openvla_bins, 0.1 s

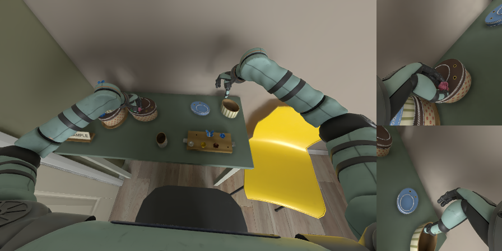R 154 -159 574, 1 54 84, -36 -78 51, 60, tips 13 3 105, 18 75 105, 3 76 105. L -248 -82 623, 1 54 84, -9 84 -54, 17, tips 13 -24 104, 20 -54 105, 5 -53 105. Base. Head 4 51. Camera 569, -1 -54 -84

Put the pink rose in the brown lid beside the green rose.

128 128 128 128 128 128 192 128 128 128 128 128 128 128 128 128 128 129 130 128 128 128 7 128 130 129 128 127 128 128 127 128 128 128 128 128 128
